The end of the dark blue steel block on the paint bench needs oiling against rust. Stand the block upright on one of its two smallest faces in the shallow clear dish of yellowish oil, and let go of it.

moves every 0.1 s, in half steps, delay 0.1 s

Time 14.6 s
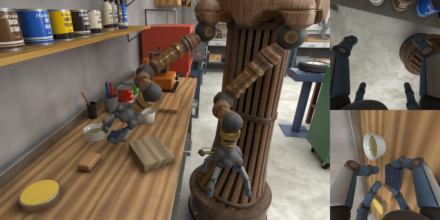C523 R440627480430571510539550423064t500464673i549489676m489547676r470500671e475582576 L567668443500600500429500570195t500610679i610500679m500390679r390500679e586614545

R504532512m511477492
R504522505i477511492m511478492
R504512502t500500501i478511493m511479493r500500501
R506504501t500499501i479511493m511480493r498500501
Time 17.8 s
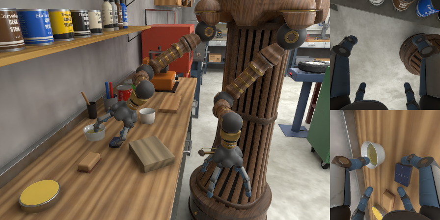C523 R437628485439578512542545422124t500429679i572500679m500572679r429500679e474582580 L568668443500600500429500570195t500610679i610500679m500390679r390500679e586614545

R508488517500502467500
R509496518500502467500e495496506
R511500522499502468500e488486511
R514504525499502468500e485480516
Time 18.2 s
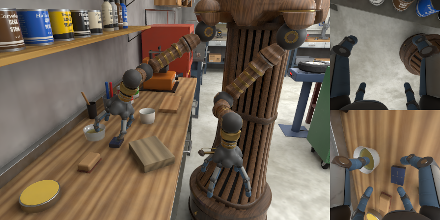C523 R439627489461591512551533421123t500429679i571500679m500572679r429500679e472582582 L567668443500600500429500570195t500610679i610500679m500390679r390500679e586614545

R516508525499502466500e483478518
R519512526499502466500e485482516
R519512526500502467500e486482518
R517512522501502472500e486478515
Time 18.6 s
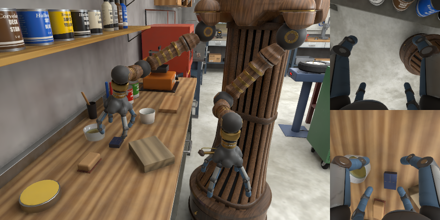C523 R443630495485598512557519420123t500429679i571500679m500572679r429500679e469578588 L567668443500600500429500570195t500610679i610500679m500390679r390500679e586614545

R513510518500502477500e488480514
R511506512500502483500e490484507
R509502508500502490500e494488502
R505500504499500496500e497494500
